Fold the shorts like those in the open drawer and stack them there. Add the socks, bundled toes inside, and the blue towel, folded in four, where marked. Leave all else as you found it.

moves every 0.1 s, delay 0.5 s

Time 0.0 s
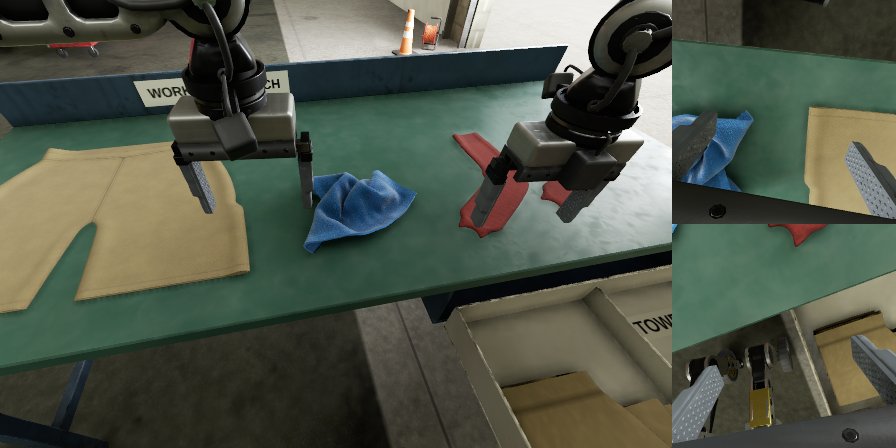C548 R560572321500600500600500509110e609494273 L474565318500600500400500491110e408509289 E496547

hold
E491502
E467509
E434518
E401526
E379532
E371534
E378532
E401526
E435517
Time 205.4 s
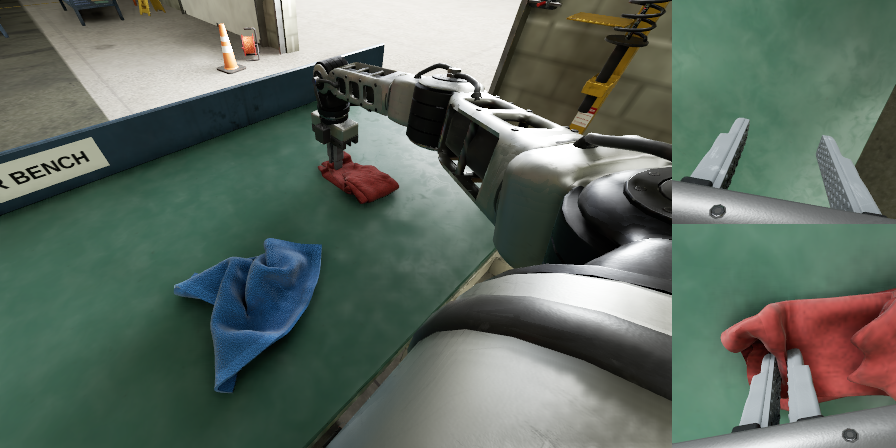C546 R496609406503600504567501425008e533545344 L393560242500600500571500429059e390513171 E457546

hold
hold
hold
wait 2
R501506500
hold
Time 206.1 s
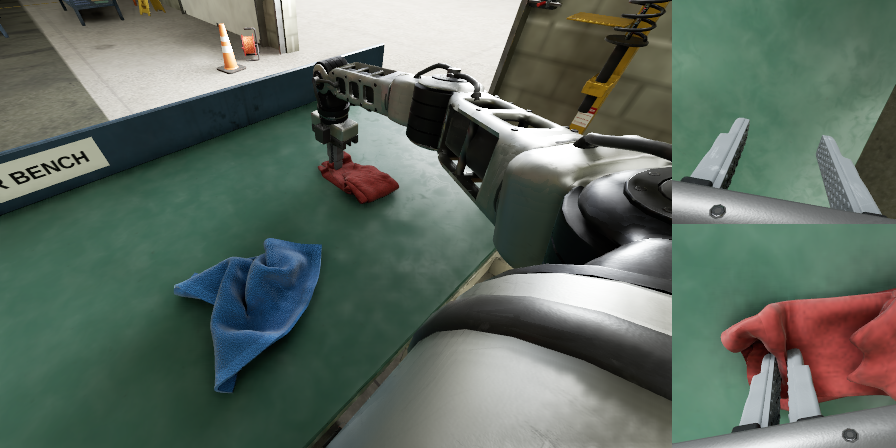C546 R496609406503600504567501425008e533545344 L393560242500600500571500429059e390513171 E457546

R501505500500500499500
hold
hold
hold
hold
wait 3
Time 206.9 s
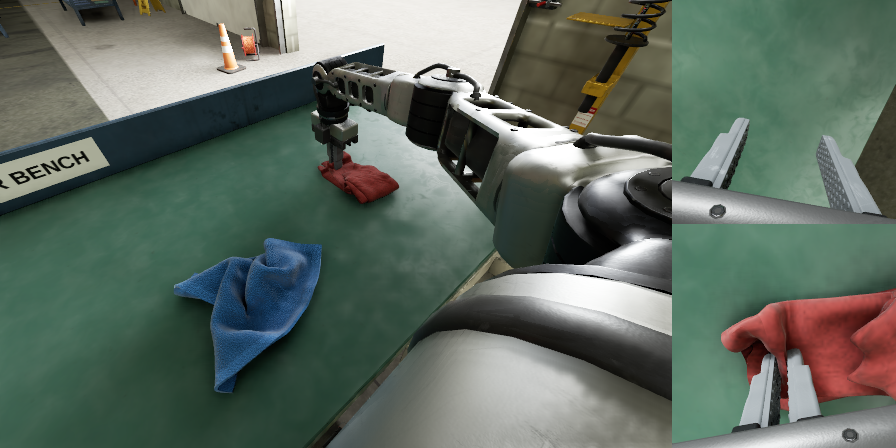C546 R496609407504600504567501425008e533545344 L393560242500600500571500429059e390513171 E457546

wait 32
R501502499
R501499498
R502495498501499501500
R502490498503499503500
R503488498505498505500
R503488497505498505500
R503489496505499505500
R503490496505499506500
R504491495505499506500
R505492494505499507500
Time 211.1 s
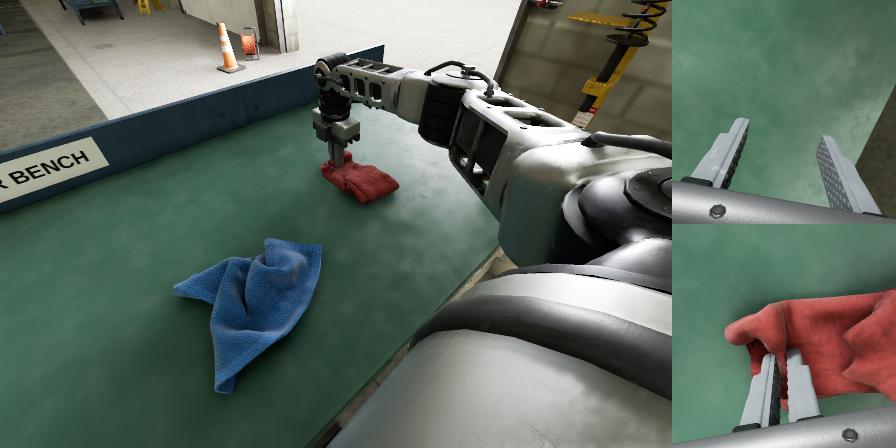C546 R497606406502600506567503426008e538544344 L393560242500600500571500429059e390513170 E457546

R506492494505499507500
R507492493505500507500
R507494493505500507500
R507495493505499507500
R507497492505499507500
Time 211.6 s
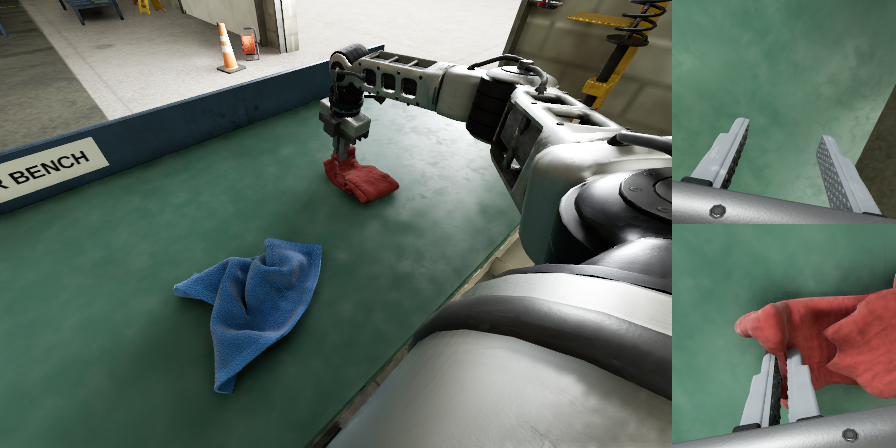C546 R499601403491598516568518429008e554542343 L393560242500600500571500429059e390513170 E457546

R507498492505500507500
R507500493505500506500
R507501493505500505500
R508501492505500505500
R508501491506500505500
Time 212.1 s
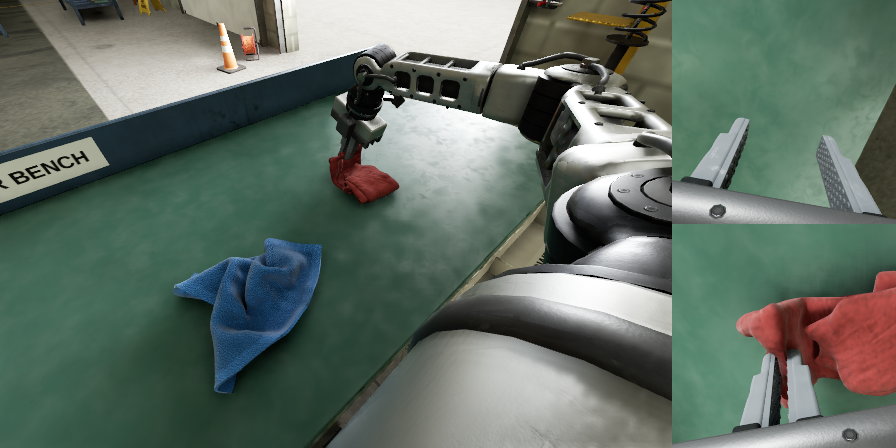C546 R502597400478594525565534432008e569540338 L393560242500600500571500429059e390513170 E457546

R508501492506500505500
R508501492506500505500
R507502492505500505500
R507503493504500505500
R507503493504500504500
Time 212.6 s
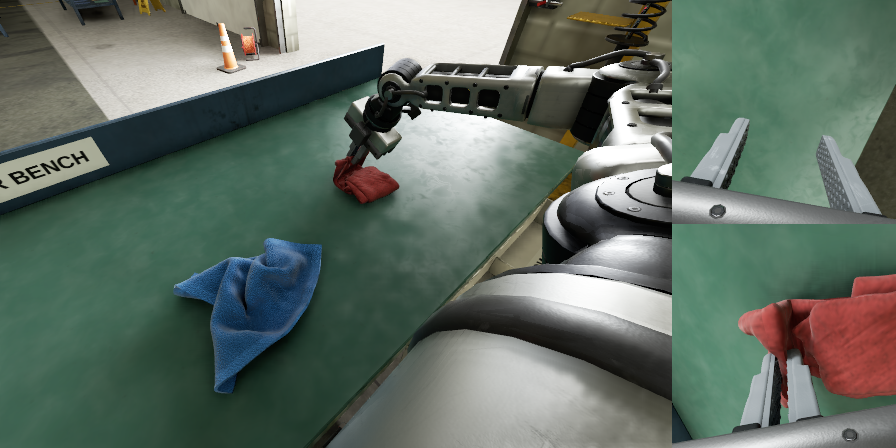C546 R507596395467588534561548436008e580537332 L393560242500600500571500429059e390513170 E457546

R507505493504500504500
R507506494505500504500
R507507493504500504500
R505506494503500503500
R504506495503499502500
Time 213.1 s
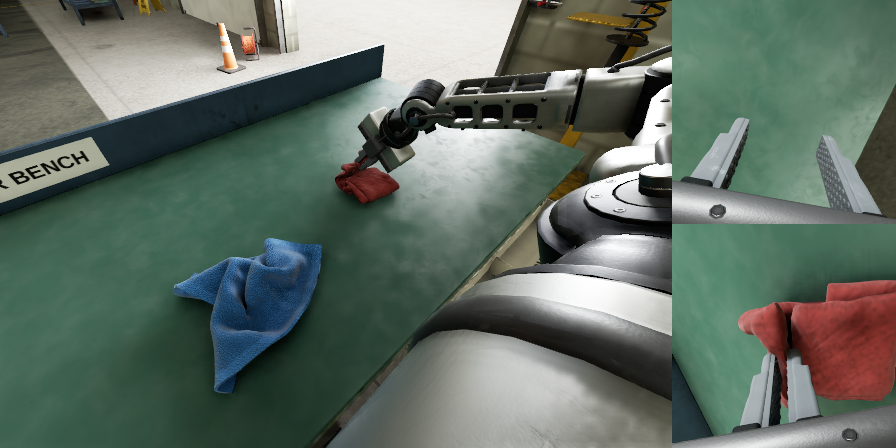C546 R511597391459580543555560442008e589532326 L393560242500600500571500429059e390513170 E457546

R503505496502499502500
R503504497501500502500
hold
hold
hold
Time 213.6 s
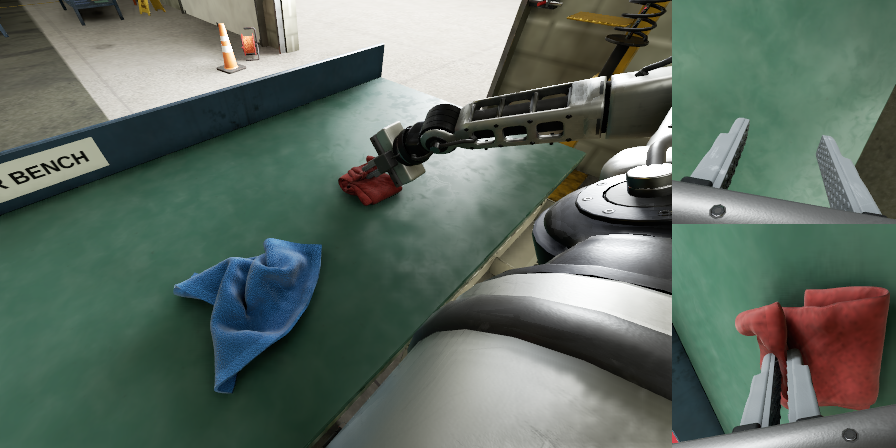C546 R515600388453574549551568447008e593529322 L393560242500600500571500429059e390513170 E457546

hold
hold
hold
hold
hold
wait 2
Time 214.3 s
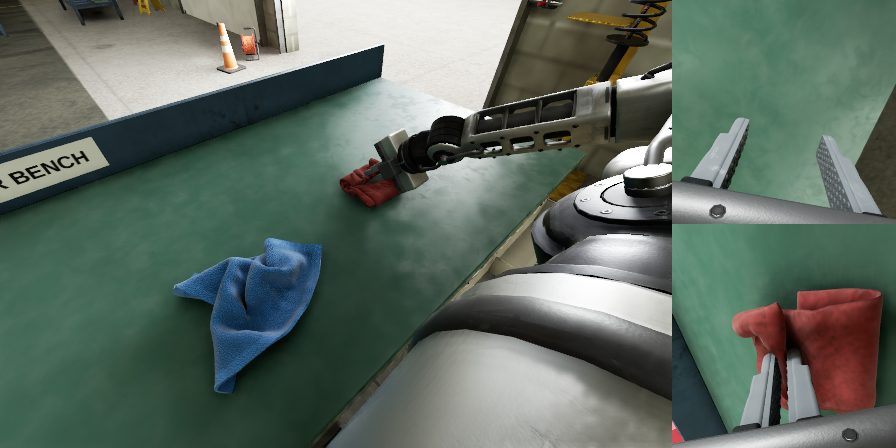C546 R516602386451571550549570449008e594528321 L393560242500600500571500429059e390513170 E457546

hold
hold
R501501498
R502502497501500500500
R503502497
R503501497
R503502497
R503502497
hold
R501501499
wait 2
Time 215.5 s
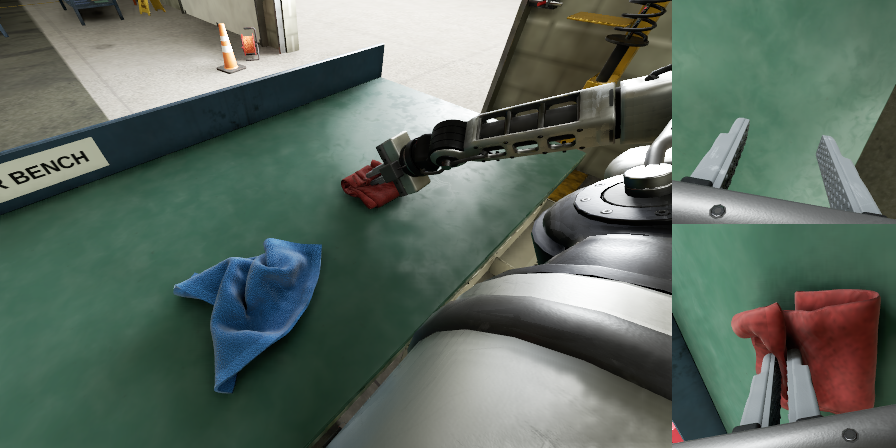C546 R517602385451571551549571449008e594528320 L393560242500600500571500429059e390513170 E457546

hold
R503498499498501498513
R505495496495501495515
R508492491494500494500
R511489488493500494503
R511486488492500493500
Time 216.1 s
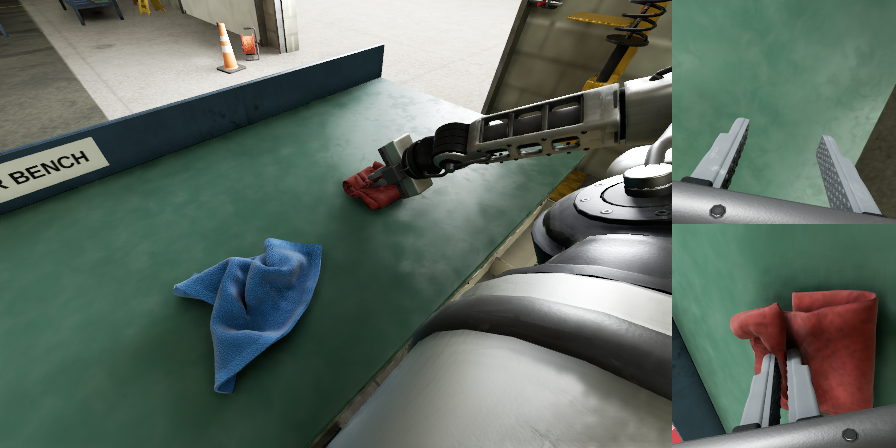C546 R518603384451571551549571449008e595527320 L393560242500600500571500429059e390513170 E457546

R508485490491500492503
R506483492490500491500
R505481493490500491500
R503481494490500491500
R502483496489500490505
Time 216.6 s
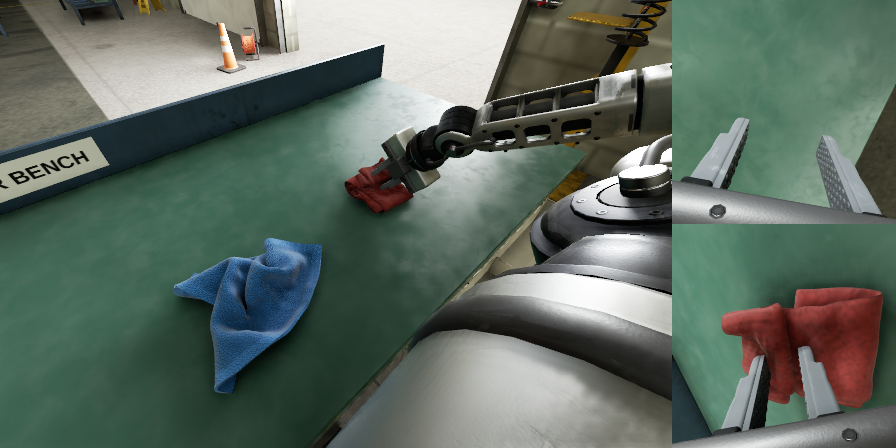C546 R521600381458579545554562443026e596524317 L393560242500600500571500429059e390513170 E457546

R499483499489500490500
R496483500489500490503
R495484502489500490500
R493485504490500490500
R491487505491500491500
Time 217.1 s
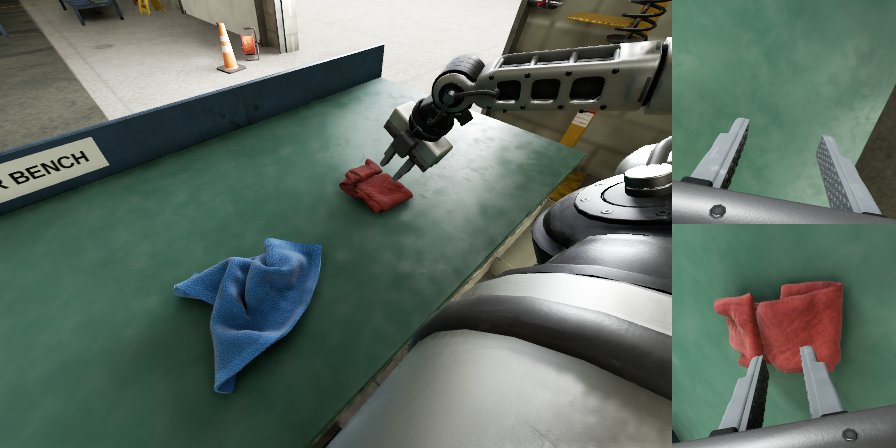C546 R525590376472591530563541434029e596524317 L393560242500600500571500429059e390513170 E457546

R491489505492500492503
R493492505494500494500
R495494504496500496500
hold
hold
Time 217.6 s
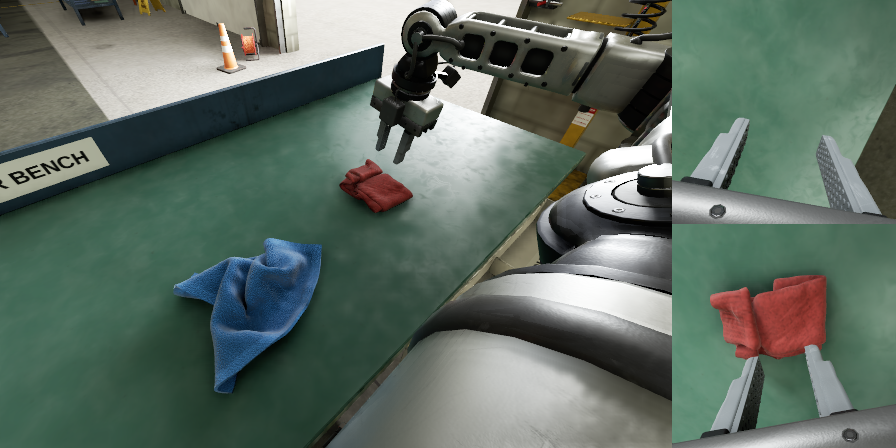C546 R522581377490599510569514429037e586533328 L393560242500600500571500429059e390513170 E457546

R500500500
hold
R500501500
R501505502503501502500
R501509504505501505497
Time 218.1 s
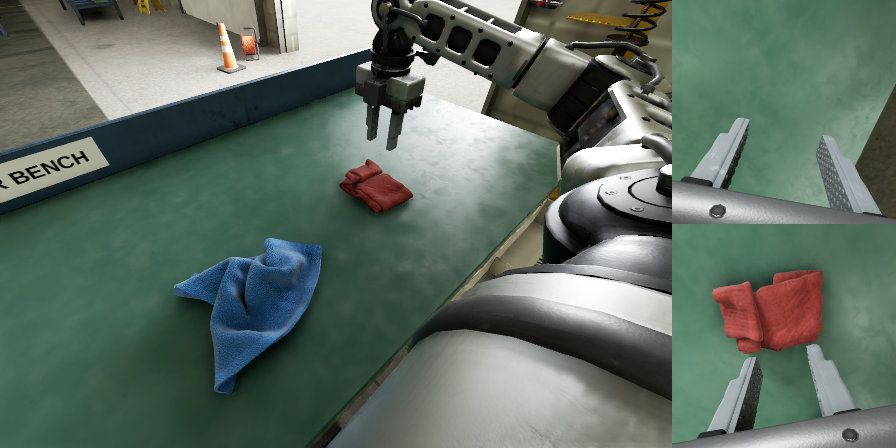C546 R519576379500600500569500428040e575537336 L394560242500600500571500429059e390513170 E457546

R502513505508501507500
R502517506510501509500
R501518506511501510500
R501517506511501510497
R501516506511501510500
R500516506511501510500
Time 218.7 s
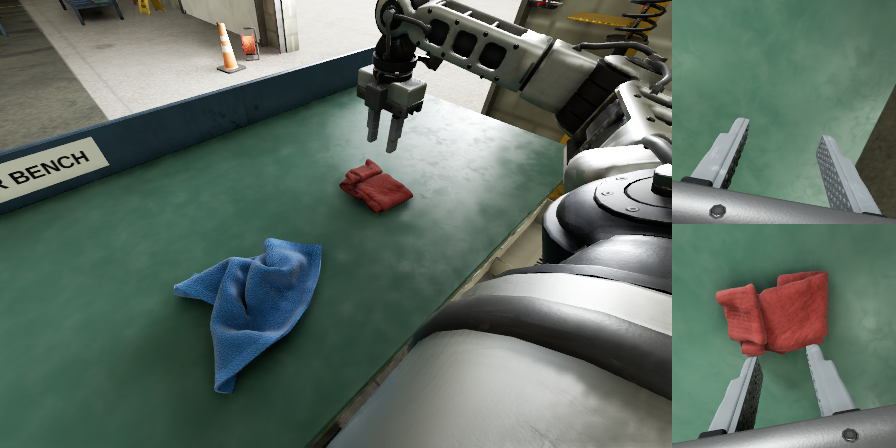C546 R519578380496600504568505427037e577537334 L393560242500600500571500429059e390513170 E457546

R500516505510501509500
R499516505509501508500
R498516505508500507500
R497517505506500506500
R495517506505500505500
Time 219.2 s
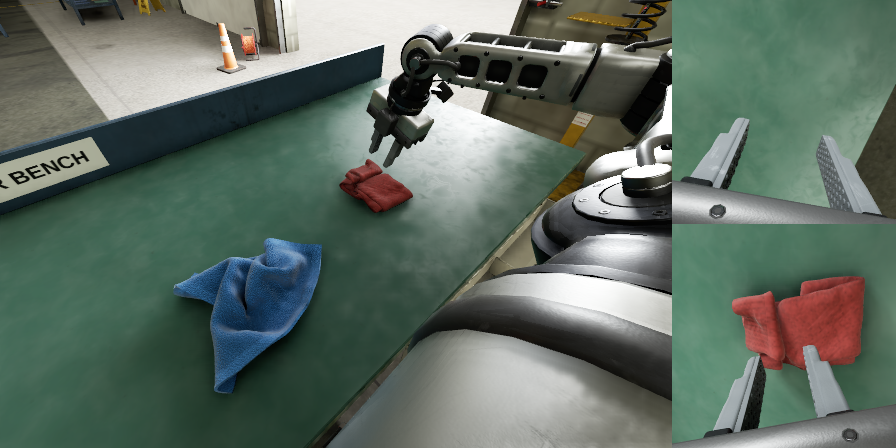C546 R520589383477594526563535430034e590530325 L393560242500600500571500429059e390513170 E457546

R495516508505500504500
R494513508
R494510507502500501500
R495506506
R497505504
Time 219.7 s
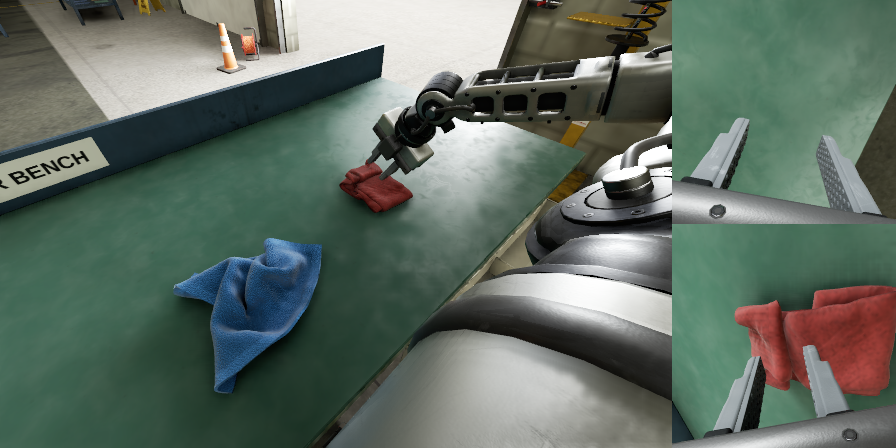C546 R519597386466586538557551436034e592528323 L393560242500600500571500429059e390513170 E457546

R498504503
hold
hold
hold
hold
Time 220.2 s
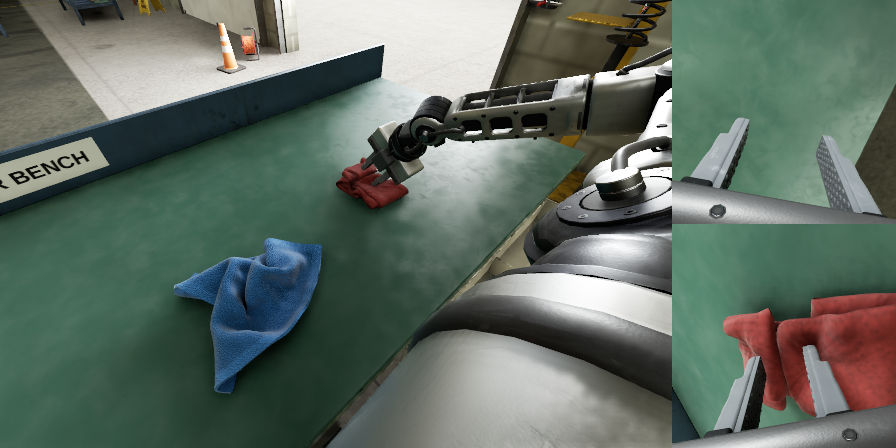C546 R516603390462582543554557439033e590531325 L393560242500600500571500429059e390513171 E457546

R500503500499500500506
R499499501498500498500
R499496501495500496515
R498492503493500494500
R497491504491500493512
R493493507490500492500
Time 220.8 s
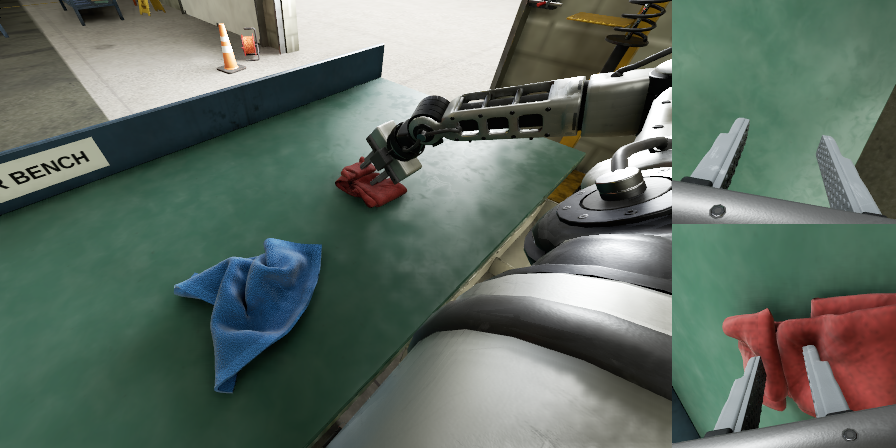C546 R515603390462582543554557439035e589532326 L393560242500600500571500429059e390513171 E457546

R491498509489499491512
R490501511489500491500
R491501511489500491504e467511519
R493502508491500492500e471507515
R495504504494500494500
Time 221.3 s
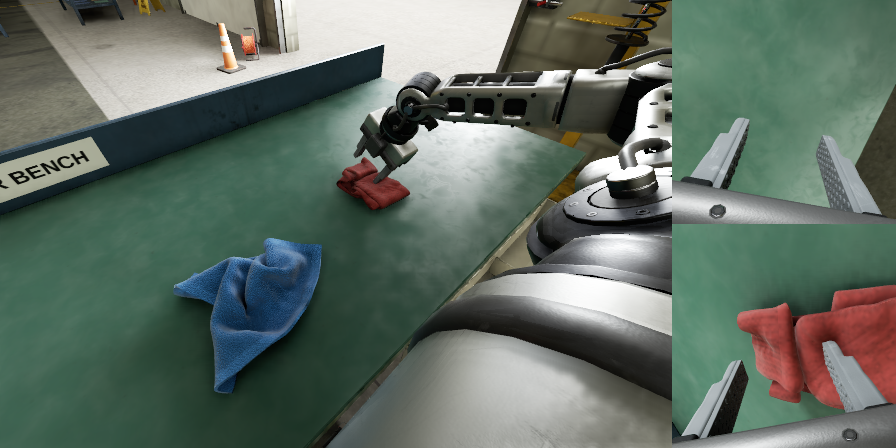C546 R514599392470590533559545433066e586535328 L393560242500600500571500429059e390513170 E457546

R498510501495500496500
R499513501497500497500
R499513501498500498500
R500510500499500498500
R500505500
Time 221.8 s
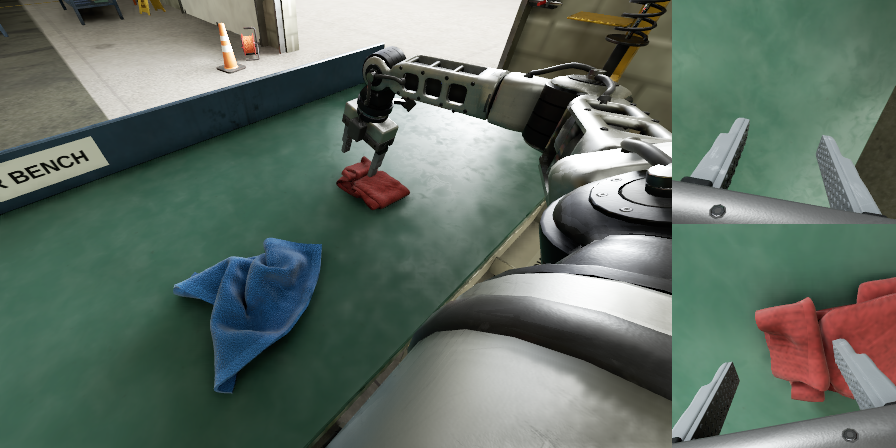C546 R509600397486598515565521427082e570543338 L394560242500600500571500429059e390513170 E457546

hold
hold
hold
hold
hold
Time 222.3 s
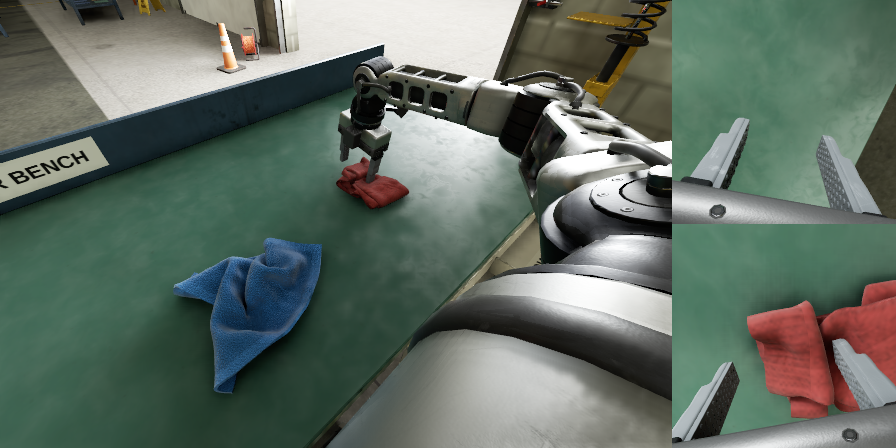C546 R509605397491599510566514426081e564545340 L393560242500600500571500429059e390513170 E457546

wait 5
R502502499500500501492
R503502497500500501484
R503502497
R503501497500500500492
R503501497
R503501497500501501492
R504501497
R503501497501500500492
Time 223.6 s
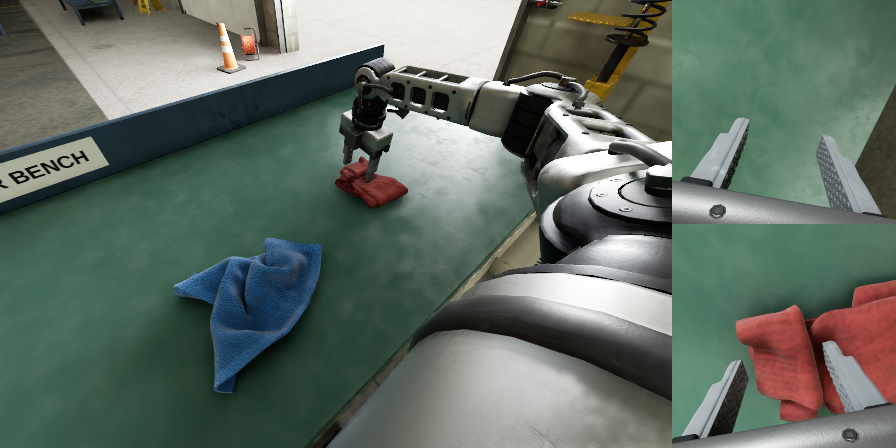C546 R509606396491599510566514426065e564545339 L393560242500600500571500429059e390513170 E457546

R503501497
R503500497500500500492
R503500496
R503500497500500500490
R503500497500500500490
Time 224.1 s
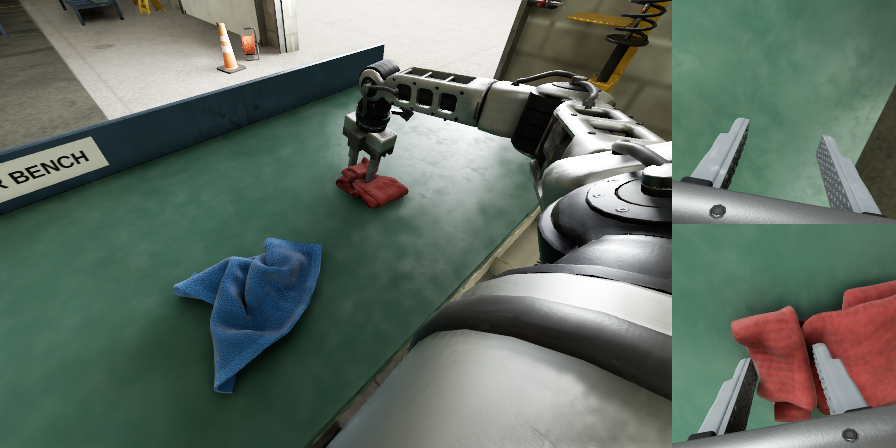C546 R511606395490599510565514426041e567545338 L393560242500600500571500429059e390513170 E457546

R503500497500500500492
R503499497
R502499497500500500493
R502500498
R502500498500500500495
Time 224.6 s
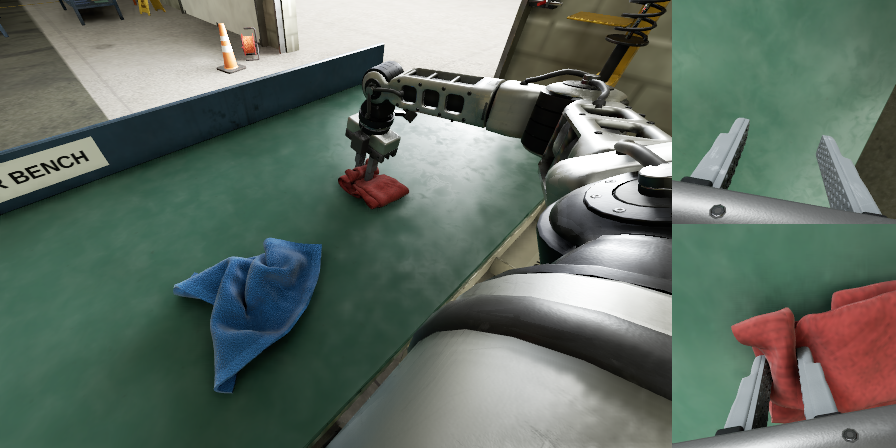C546 R513606393490599510566514426023e570544337 L393560242500600500571500429059e390513170 E457546

R502499498500500500495
R502499498
R502500498
hold
hold
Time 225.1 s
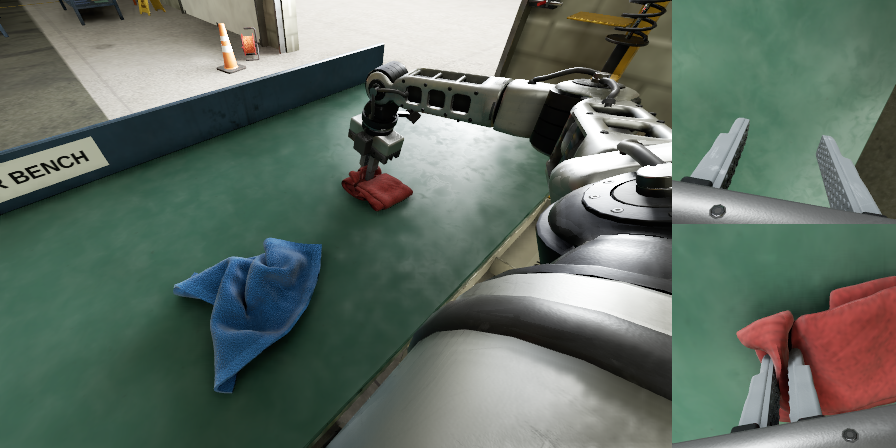C546 R514605391491599511566514426007e572543337 L393560242500600500571500429059e390513170 E457546

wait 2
R499498500
R499495500
R500492500
R500490500
R500489500
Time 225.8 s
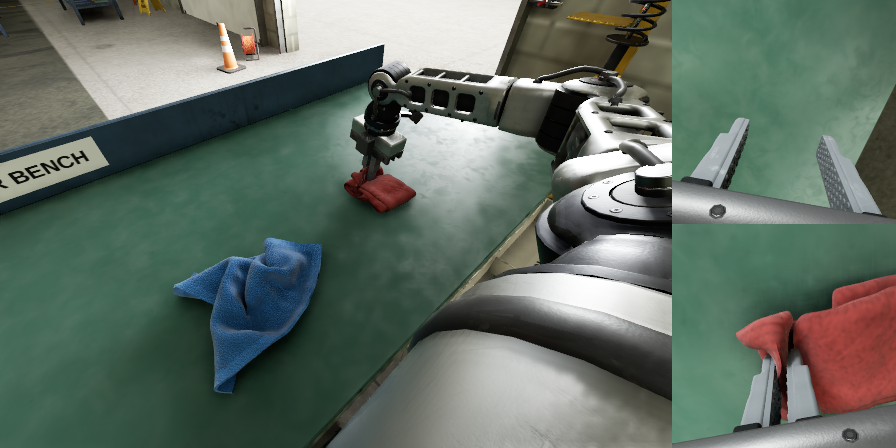C546 R515605391491599511566514426007e573542336 L393560242500600500571500429059e390513170 E457546

R500489500
R500490499
R499490499
R499491500
R500492500
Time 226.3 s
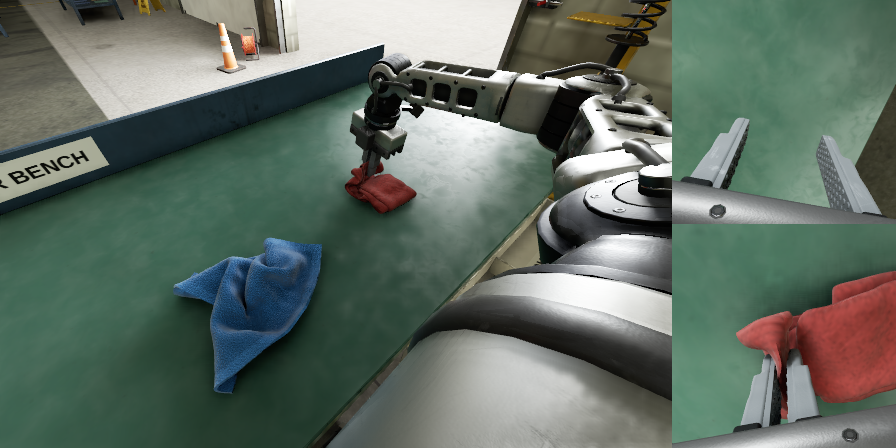C546 R515601390490599511566514426007e573542336 L393560242500600500571500429059e390513170 E457546

R500494500
R500496500
hold
hold
hold
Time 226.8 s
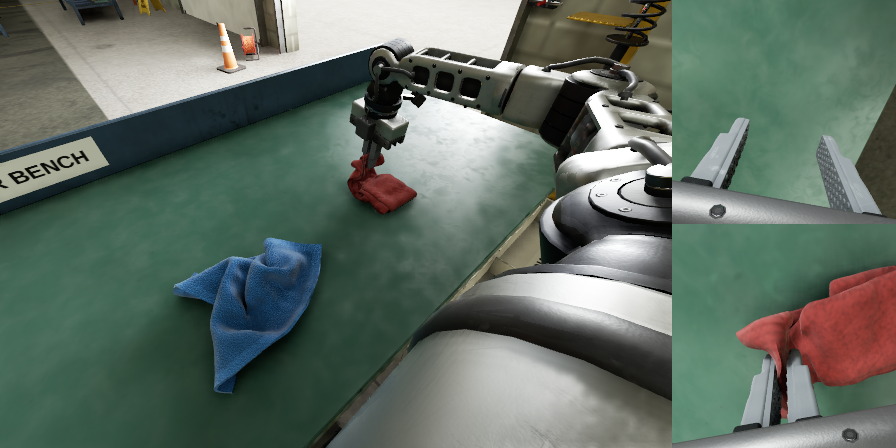C546 R515596390491599510566514426007e573541336 L393560242500600500571500429059e390513170 E457546

hold
R501498499500499500500
R502495498501499501500
R502492497502499502500
R502491495503499502500
R503490495503499503500
R503490496502498503500
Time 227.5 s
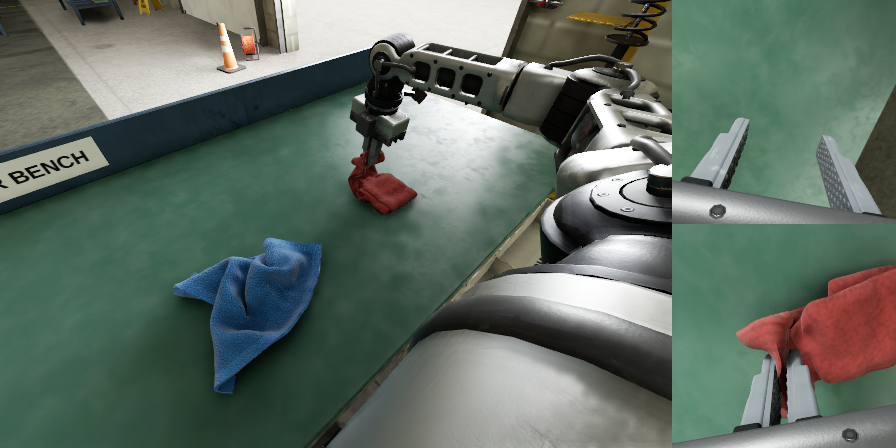C546 R515594390491599510566514426007e574540336 L393560242500600500571500429059e390513170 E457546

R502492497502498502500
R501493497502499502500
R501495497
R502496498501500501500
hold
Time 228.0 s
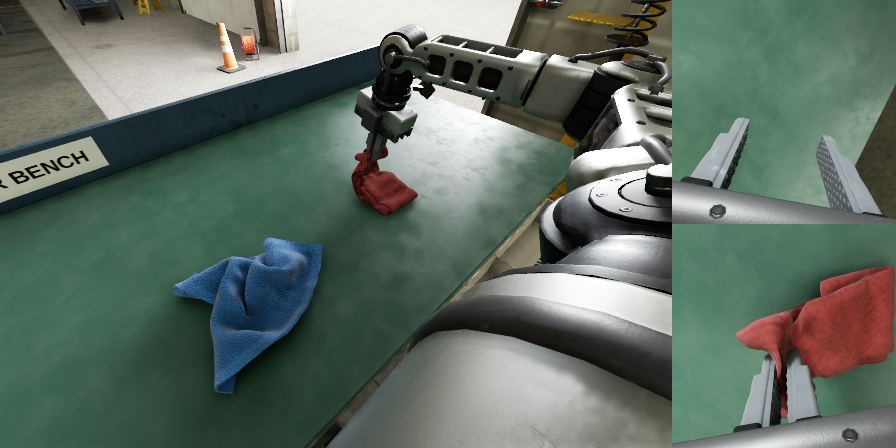C546 R516590388486598514567520428007e578538334 L393560242500600500571500429059e390513170 E457546

hold
hold
hold
hold
R502500498502500501500
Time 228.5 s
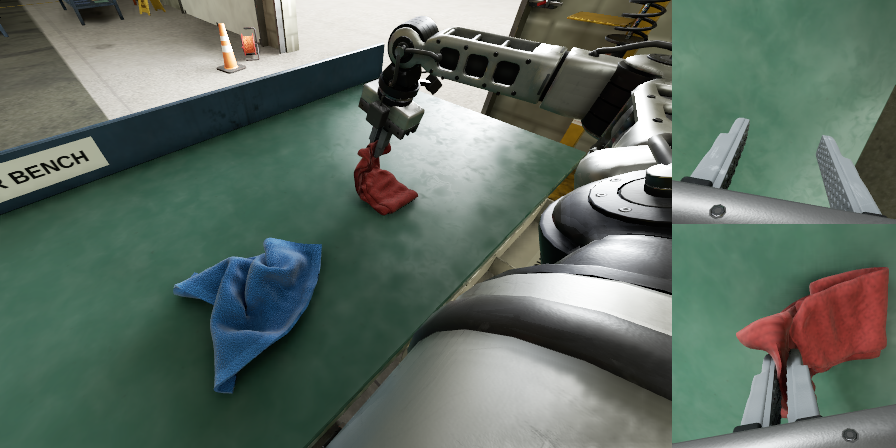C546 R517587387483597517567524430007e582535331 L393560242500600500571500429059e390513170 E457546

R503501496504500503500
R506501494505500505500
R506502492506500506500
R506503492507500506500
R506503492507500506500
R507503492506500506500
R507504492506500506500
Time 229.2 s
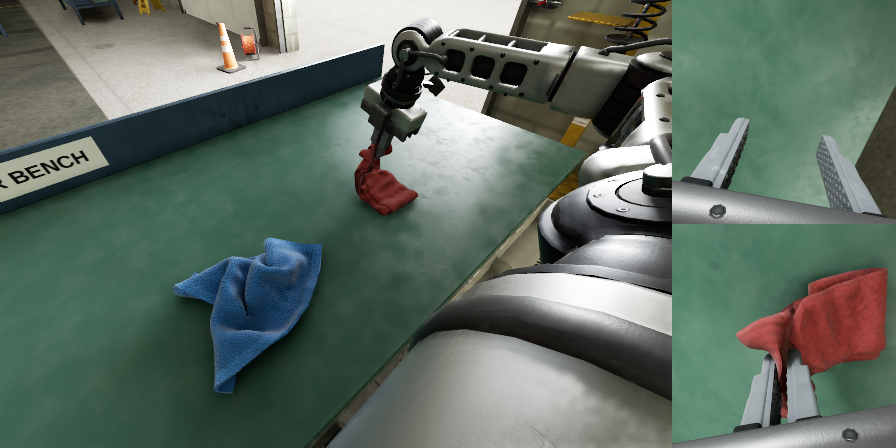C546 R518587386481596520567527431007e584534330 L393560242500600500571500429059e390513170 E457546

R506505493506500506500
R506506493506500505500
R506507493505500505500
R506507493505500505500
R506508494506500505500
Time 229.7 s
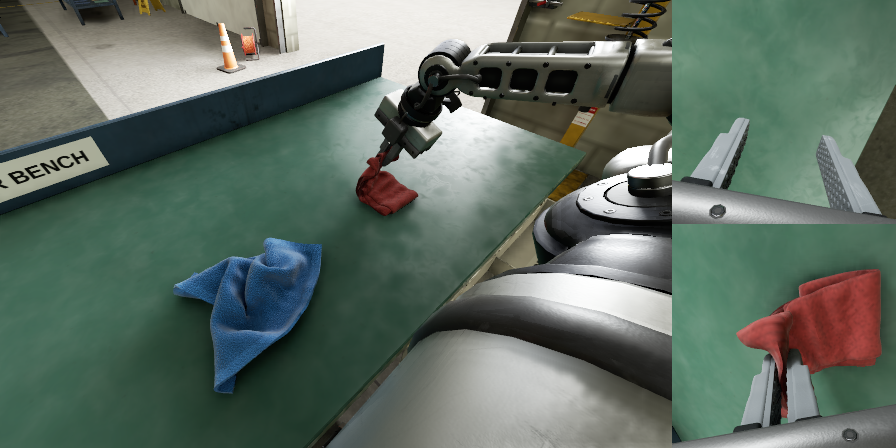C546 R522588381471591531563542435007e594527321 L393560242500600500571500429059e390513170 E457546

R505509494506500505500
R504509495505500505500
R503509496504500504500
R504510497504500504500
R503510496505500504500
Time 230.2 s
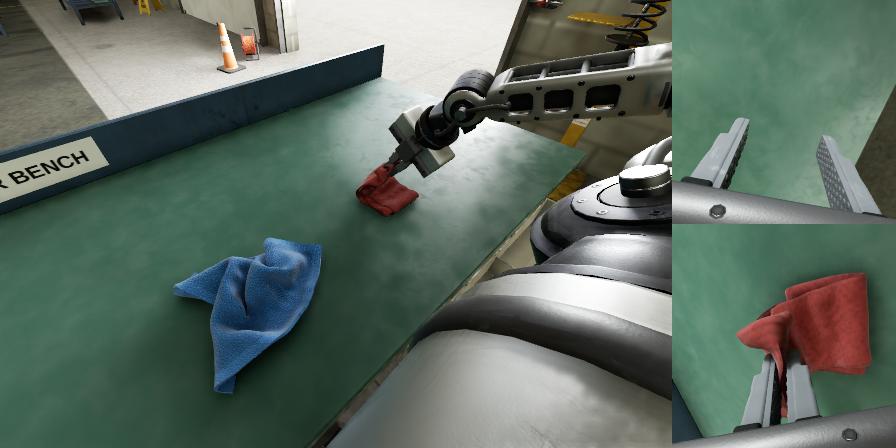C546 R525592378462583540558555440007e599520313 L393560242500600500571500429059e390513170 E457546

R502510496504500503500
R500508498503500503500
R500507499502500502500
R500505499
R500502500501500501500
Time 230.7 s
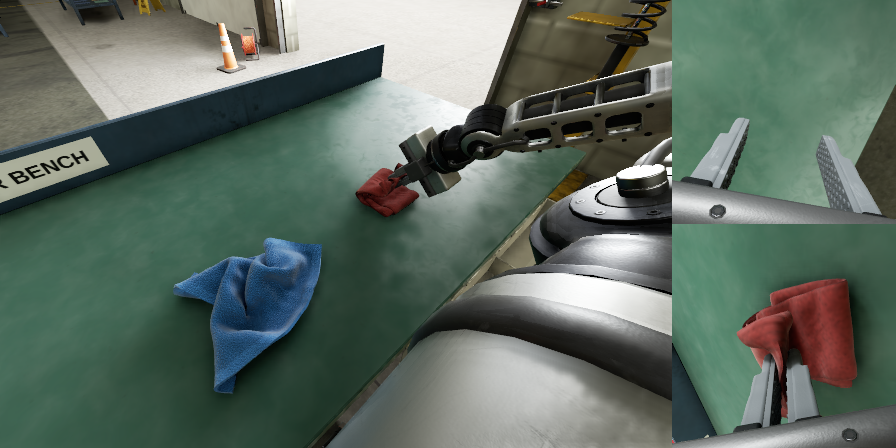C546 R527597375455576547552565445007e600518310 L393560242500600500571500429059e390513170 E457546

hold
R501500500
hold
hold
hold
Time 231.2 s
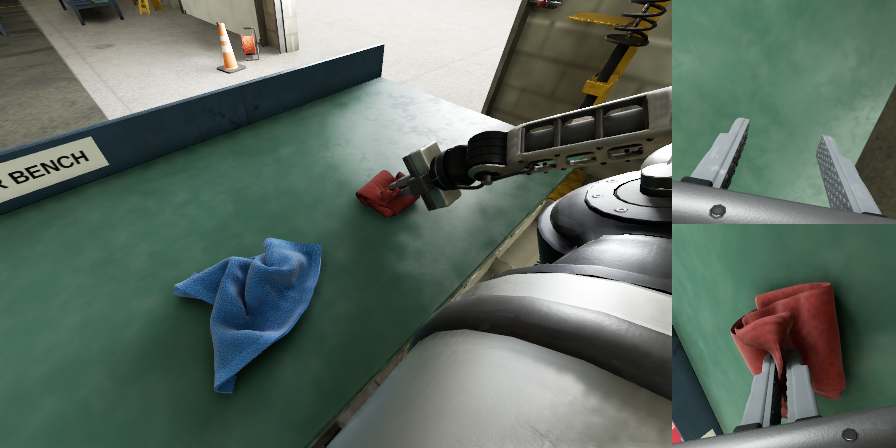C546 R528601374452571551550570449007e602522309 L393560242500600500571500429059e390513170 E457546

hold
R501501499
R503502497
R504502496
R503502497
R503502497
R503501497
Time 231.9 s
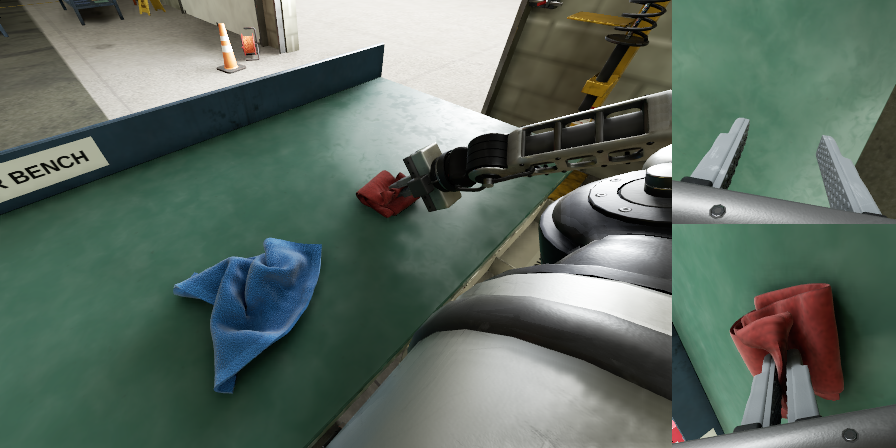C546 R528602374451571551549571449007e602522309 L393560242500600500571500429059e390513170 E457546

R502501498
hold
hold
hold
hold
